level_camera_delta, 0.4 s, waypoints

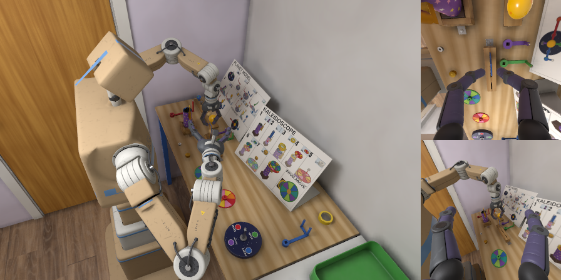R 13 695 777, -3 7 100, 98 21 1, 126, tips 0 -74 146, 0 74 147. L 20 967 1112, 0 100 0, 93 0 36, 21, tips 0 19 146, 0 -18 146. Base. Camera 1098, 1 70 71, 100 -2 0

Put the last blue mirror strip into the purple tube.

R500500500500500500500 L501511500500500500499t500500500i500500500 B500500500
